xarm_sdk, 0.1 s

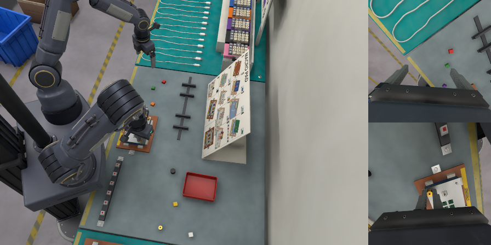R 332 -79 848, 1 0 -100, -70 71 0, 13. L 477 298 927, 1 0 -100, 34 -94 1, 110. Base. Camera 269 -674 1912, 21 49 -85, 93 -37 2
right.set_servo_cartesian([332.4, -78.7, 847.8, -179.7, 0.2, -135.5])
right.set_gripper_position(102)
left.set_servo_cartesian([477.2, 298.3, 927.1, 179.7, -0.3, 19.7])
left.set_gripper_position(847)
base.move(0.0, 0.0, 0.0)

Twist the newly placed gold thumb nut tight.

right.set_servo_cartesian([332.5, -78.9, 847.4, -179.7, 0.2, -141.8])
right.set_gripper_position(2)
left.set_servo_cartesian([477.4, 298.3, 926.9, 179.8, -0.3, 19.7])
base.move(0.1, -0.1, 0.0)
